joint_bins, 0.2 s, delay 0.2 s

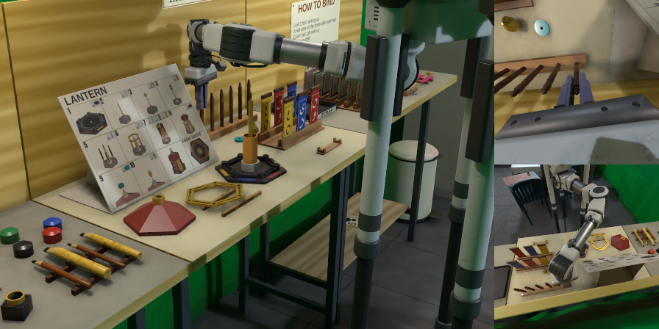R joints -53 97 99 73 -100 -84 -48, 836 181 121, 0 0 -100, -49 87 0, 11. Torso joints 675. Base. Camera -784 1062 677, 78 -50 -38, -54 -84 0

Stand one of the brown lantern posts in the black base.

119 138 126 158 121 130 108 0 127 128 128 128
